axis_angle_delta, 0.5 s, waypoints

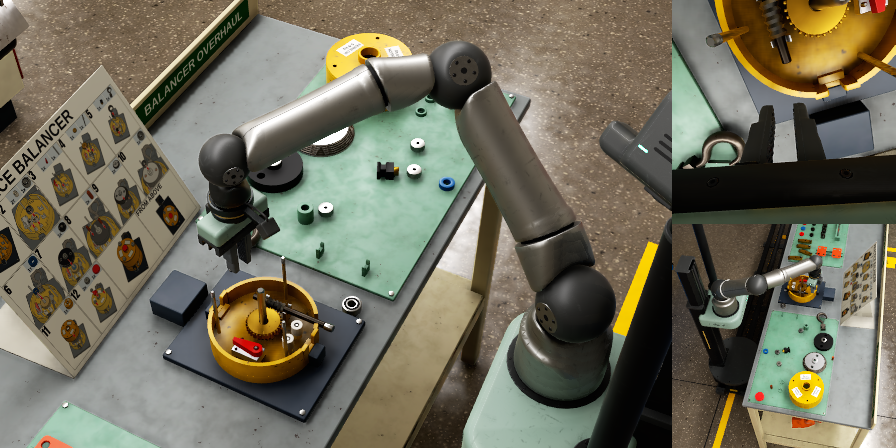R 558 105 1035, 0 0 -100, 27 96 0, 16. Camera -28 951 2236, 29 -60 -74, -91 -42 -1

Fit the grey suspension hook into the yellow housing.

position: 5.4 -11.1 -2.6; rotation: -0.02 -0.02 -1.00 41.2
